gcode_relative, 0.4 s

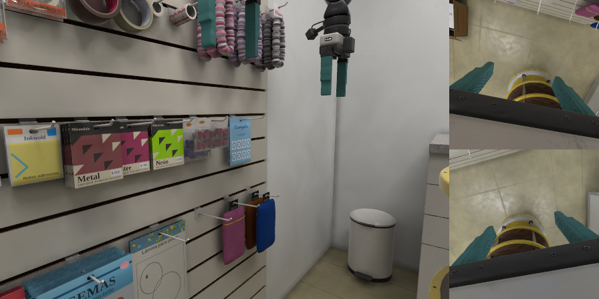R 541 -158 1062, 0 0 -100, 0 -100 0, 110. L 590 230 1126, 0 0 -100, 0 -100 0, 110. Camera 280 621 1009, 64 -76 -14, -76 -65 -2

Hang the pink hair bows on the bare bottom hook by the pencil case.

T1 G91 G1 X0.1 Y0.2 Z0.4
T2 G91 G1 X2.5 Y-6.8 Z-8.4 A-0.8 B-2.9 C2.0 S106.0
